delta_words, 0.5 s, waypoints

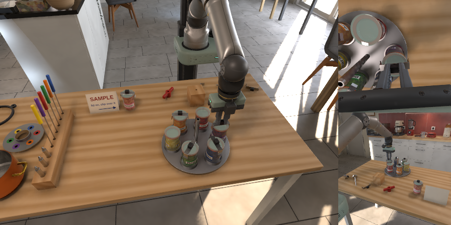R 183 545 508, 0 100 0, 99 0 15, 17. Base. Camera 667, -1 70 71, 100 2 0

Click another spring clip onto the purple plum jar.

R down 22 ccw 1 close 9 B500499500
